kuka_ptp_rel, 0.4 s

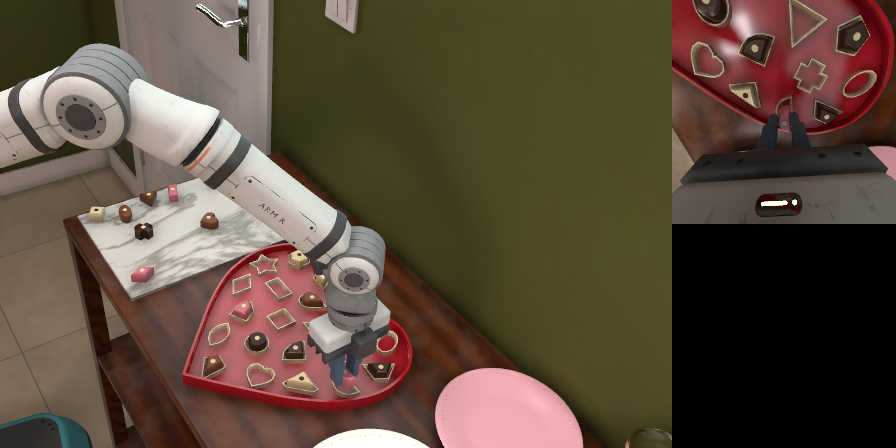R joints 32 56 71 0 52 -132, 628 -361 830, 1 -1 -100, 99 16 1, 18. Torso joints 482. Base. Camera 270 -938 1657, 38 68 -63, 90 -43 8

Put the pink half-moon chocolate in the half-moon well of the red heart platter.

PTP_REL {A1 0.01, A2 1.24, A3 0.05, A4 0.00, A5 -1.30, A6 -0.01}
GRIP(15.7)
